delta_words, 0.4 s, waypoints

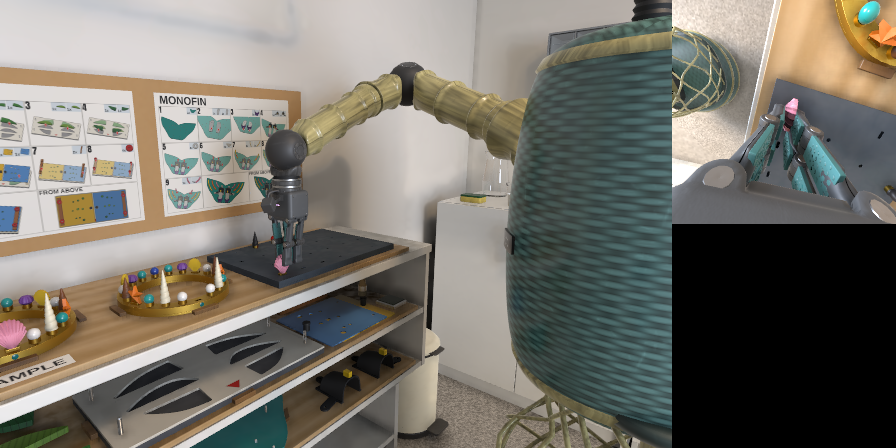R -107 272 916, 0 100 0, -74 0 68, 11. Base. Camera 1162, 0 21 98, 100 0 0

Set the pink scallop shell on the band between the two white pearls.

R left 23 up 47 near 25 close 11 B500500500
